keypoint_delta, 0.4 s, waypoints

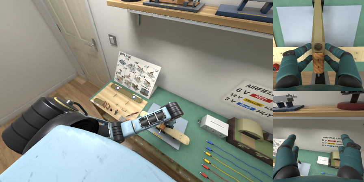R 468 141 87, 36 29 89, 92 5 -39, 112, tips 19 -66 131, 19 66 131, -19 66 131, -19 -66 131. L 193 635 232, 7 99 12, 82 1 -57, 29, tips 19 22 131, 19 -24 131, -19 -23 131, -19 23 130. Base. Head 33 52. Camera 729, 0 79 62, 100 0 0

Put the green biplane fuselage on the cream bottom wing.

R500500500499500500499500500 L500500500511500493490499508t500507500i500495500m500494500r500506500 B500500500
